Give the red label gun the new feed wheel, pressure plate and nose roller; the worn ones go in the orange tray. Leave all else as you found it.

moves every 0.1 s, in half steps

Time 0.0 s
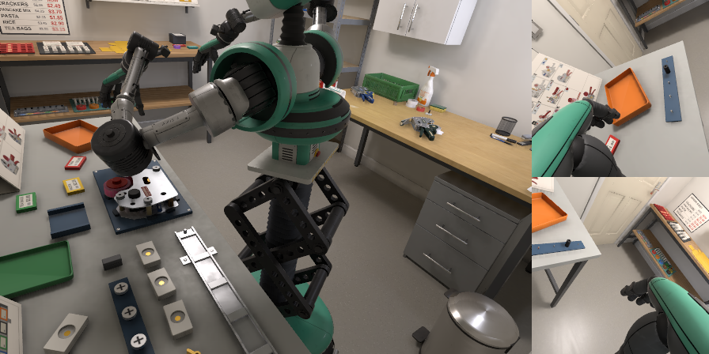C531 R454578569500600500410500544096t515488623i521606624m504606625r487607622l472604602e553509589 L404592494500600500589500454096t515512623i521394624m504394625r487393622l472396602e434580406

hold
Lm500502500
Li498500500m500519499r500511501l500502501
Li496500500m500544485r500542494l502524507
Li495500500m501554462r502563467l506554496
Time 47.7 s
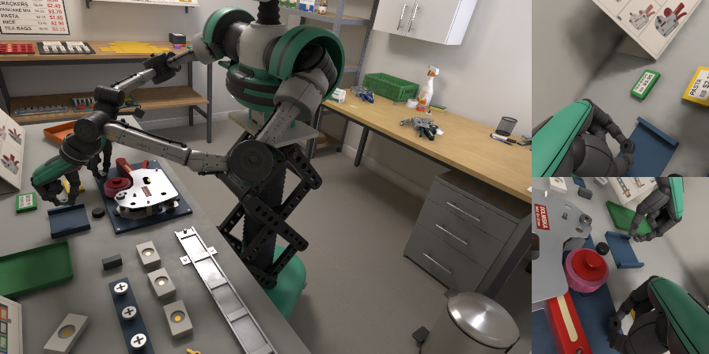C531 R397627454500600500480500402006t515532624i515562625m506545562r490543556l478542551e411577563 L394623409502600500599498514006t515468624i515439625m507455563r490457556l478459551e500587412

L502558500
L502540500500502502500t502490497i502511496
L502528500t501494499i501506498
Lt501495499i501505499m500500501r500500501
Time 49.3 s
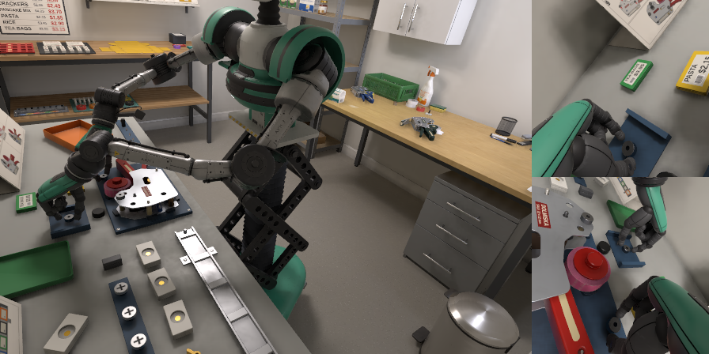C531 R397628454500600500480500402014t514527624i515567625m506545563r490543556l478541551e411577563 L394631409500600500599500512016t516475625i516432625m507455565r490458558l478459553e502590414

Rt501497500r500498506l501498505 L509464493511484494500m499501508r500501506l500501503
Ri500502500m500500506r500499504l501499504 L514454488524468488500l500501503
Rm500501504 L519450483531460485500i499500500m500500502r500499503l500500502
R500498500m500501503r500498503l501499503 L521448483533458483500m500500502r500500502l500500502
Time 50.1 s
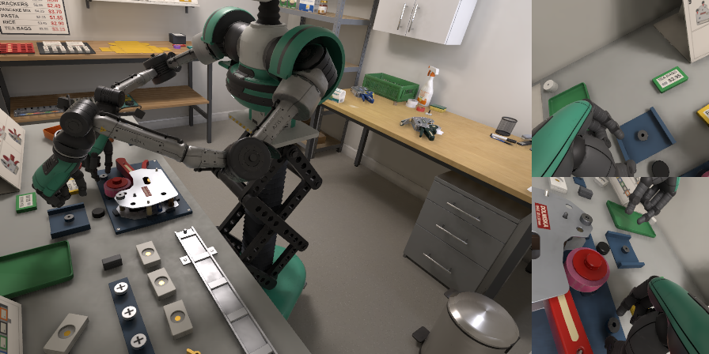C531 R397627454500600500480500402018t515524624i515570625m507545573r490539564l479539558e411577563 L402613404510592539580470552018t515477625i515430626m506457574r490460566l479461559e498584412

R500484500r500501501 L541480486531456483500
R500474500m500499501r500501501 L547488485533458483500
R500458500 L553496486533458483500
R503438496500498500500 L557502487533458483500
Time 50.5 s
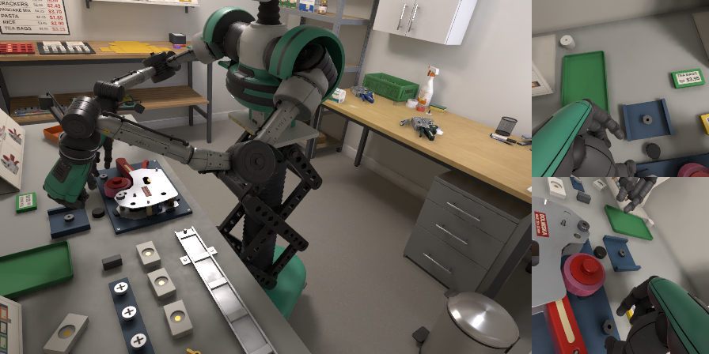C531 R397622454500600500480500402018t515524624i515570625m507544574r490540566l479539559e410575563 L411610402504579561557448564018t515477625i515430626m506457574r490459566l479461559e500586411

R513422484500496500500 L561508487533458483500
R525418468500494500500 L560508489533458483500
R545444442 L560510489533458483500e547514487
R561476422502494500500 L561510487533458483500e558506477
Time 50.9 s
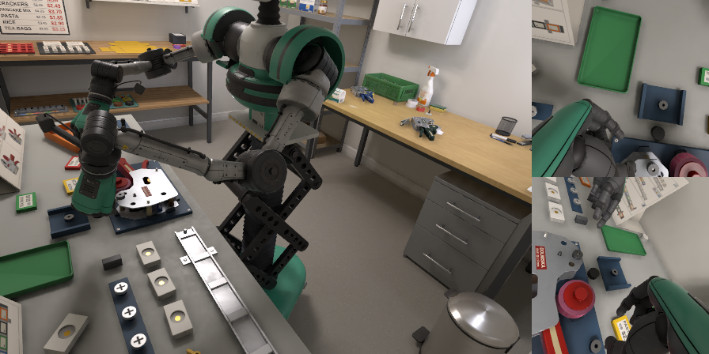C531 R401608448499600500483500401018t515524624i515570625m507544574r490540566l479539559e407572556 L423610400492564577529428563018t515477625i515430626m506457574r490459566l479461559e508590410

R573498412 L563510488533458483500e567502474
R573500410500496500500 L563508488533458485500e570500477
R572500414498496500500 L562508490533458485500e574496479
R568502417498494500500 L562508492533458485500e576494480
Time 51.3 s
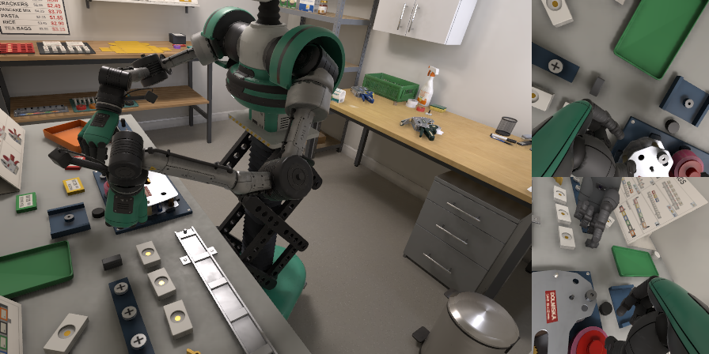C531 R416607430500600501486501401018t515524624i515570625m507544574r490540566l479539559e409573538 L435612398473547584502413550018t515477625i515430626m506457574r490459566l479461559e522590405

R553516435 L560508493533462485500e576488482
R535528457500498502500 L552506494528466486500e570484483
R517522480 L531502497518478491500e544486489
R505510495498498500500 L512502500
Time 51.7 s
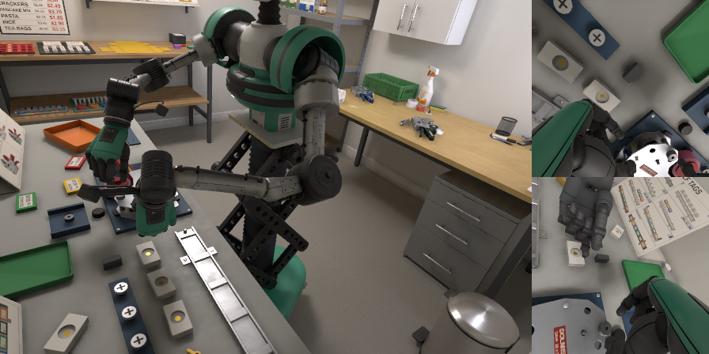C531 R424611420499600501488501401018t515524624i515570625m507544574r490540566l479539559e413575528 L444613396457535583484406531018t515477625i515430626m506457574r490459566l479461559e536588401

hold
hold
hold
hold
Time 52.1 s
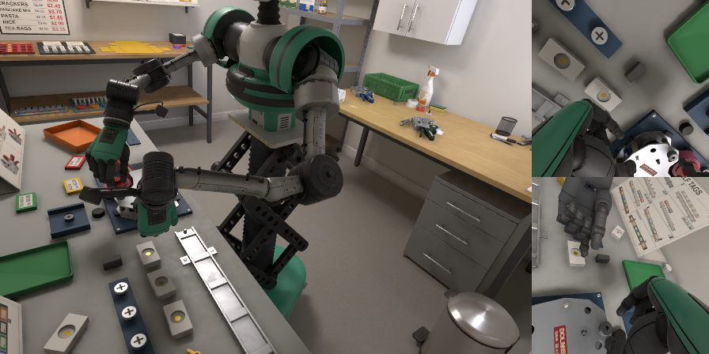C531 R424611420500600500489500401018t515524624i515570625m507544574r490540566l479539559e413575528 L444613396457535583483406531018t515477625i515430626m506457574r490459566l479461559e536588401

Lt500501500i500498500m500500501
Lt500508501i501489502m499499512
Lt500521502i503478502m499487534
Lt500529499i506472499m498456546
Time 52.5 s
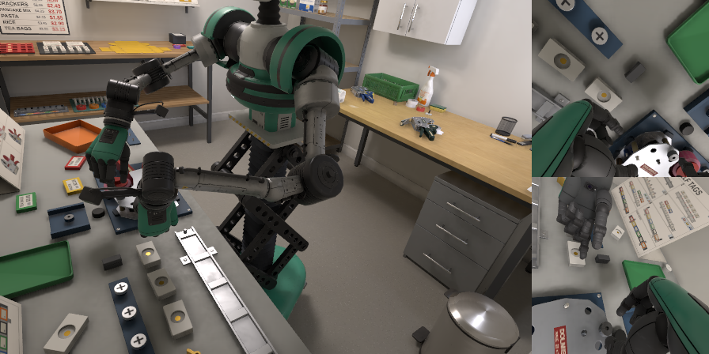C531 R424611420500600500489500401018t515524624i515570625m507544574r490540566l479539559e413575528 L444613396457535583484406531027t515482626i516422627m506457583r490459566l479461559e536588401

Lt500526497i504479497m500443536
Li506487497m501457514
Lm502476501
hold
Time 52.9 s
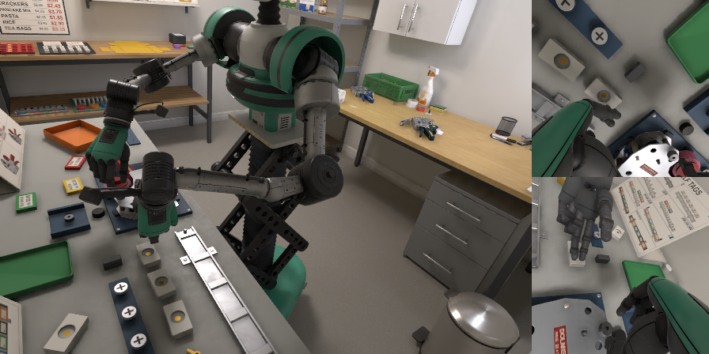C531 R424611420500600500489500401018t515524624i515570625m507544574r490540566l479539559e413575528 L444613396457535583484406531096t515511623i523395625m506398626r490459566l479461559e536588401

hold
hold
hold
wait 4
R524512516t500498500i500501500 Lt500489502i500506501m500506500
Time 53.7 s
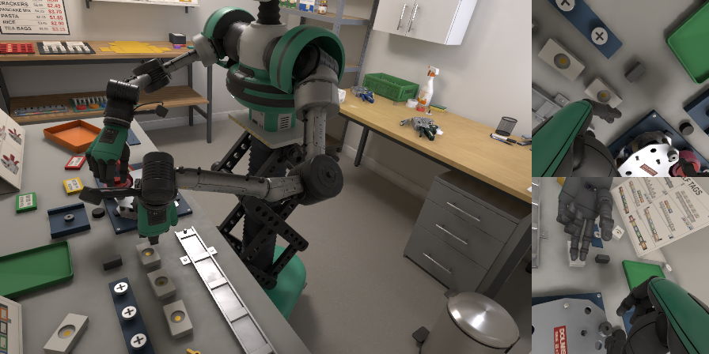C531 R424611420500600500489500401018t515524624i515570625m507544574r490540566l479539559e413575528 L444613396457535583484406531096t515512623i524395625m506394625r490459566l479461559e536588401

R542524531 Lt500483502i500511501m500512500
R536532528502498500500 Lt500485501i500511500m500512500
R514528512 Lt500489500i500507499m500512500
R502522502 Lt500490499i500508499m500512500
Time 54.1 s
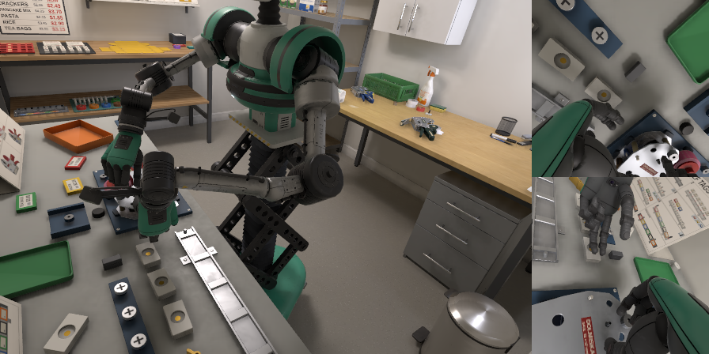C531 R430617424500600501489501401020t515522624i515571625m507544574r490540566l479539559e414578531 L444613396457535583484406531069t515493625i524409626m506410625r490459566l479461559e536588401

R500516500e500500502 Lt500487500i500511500m500512500
R500510500 Lt500487500i500511500m500512500
R500506500 Lt500490500i500512500m500512500
Lt500491500i500512500m500512500
